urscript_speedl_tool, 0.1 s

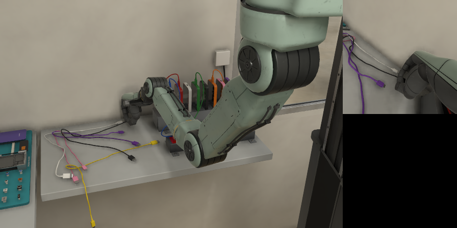R -172 742 1331, -19 97 11, -46 -19 87, 0, tips 23 48 129, 25 62 132, 8 54 75, -13 52 67. Camera 1612, 0 47 88, 100 1 0

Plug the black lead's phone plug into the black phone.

speedl(in_tool([0.035, 0.014, -0.053, -0.01, -0.01, 0.09]), a=5)
rq_move(255)
set_thumb([0.000, 0.010, -0.010])
set_index([0.000, 0.000, 0.000])
set_middle([0.000, 0.000, 0.000])
set_ring([0.000, 0.000, 0.000])
